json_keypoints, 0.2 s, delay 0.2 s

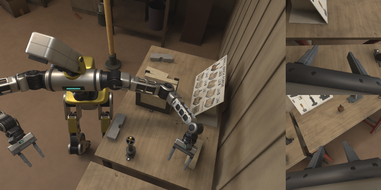R 469 -131 216, 56 56 -61, 70 -71 0, 52. L 457 552 122, 56 -39 -73, -58 -82 0, 81. Base. Camera 869 327 1193, -63 4 -78, 3 100 3
{"right": {"points": [402.2, -197.5, 289.6, 443.9, -105.2, 215.9, 494.6, -156.3, 215.7]}, "left": {"points": [389.6, 598.6, 210.3, 427.4, 510.3, 122.3, 485.6, 593.0, 122.5]}, "base": [0.0, 0.0, 0.000]}

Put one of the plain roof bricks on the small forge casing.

{"right": {"points": [402.1, -197.4, 290.0, 444.0, -105.2, 216.2, 494.6, -156.3, 216.2]}, "left": {"points": [325.8, 673.6, 196.6, 367.7, 587.1, 107.9, 421.8, 676.0, 107.8]}, "base": [-0.2, -0.1, 0.000]}
